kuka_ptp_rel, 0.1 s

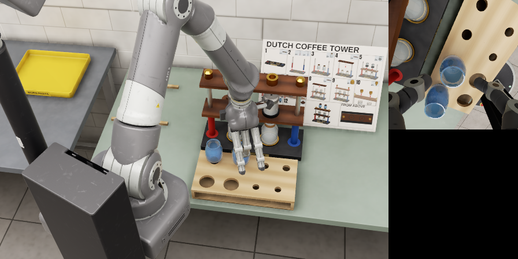R joints -12 35 -19 122 17 31 100, 500 -36 163, 0 0 -100, -70 -71 0, 69, tips 0 -48 176, 30 124 157, 0 45 178, -30 124 157. Torso joints 833. Base. Camera -469 -607 1451, 53 42 -74, 55 -83 -7

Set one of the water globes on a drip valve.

PTP_REL {A1 1.12, A2 2.14, A3 1.39, A4 -0.47, A5 1.52, A6 -2.11, A7 -0.30}
GRIP(61.4)
SET_thumb({thumb_x 0.0, thumb_y 2.0, thumb_z 0.0})
SET_middle({middle_x 0.0, middle_y -2.4, middle_z 0.0})
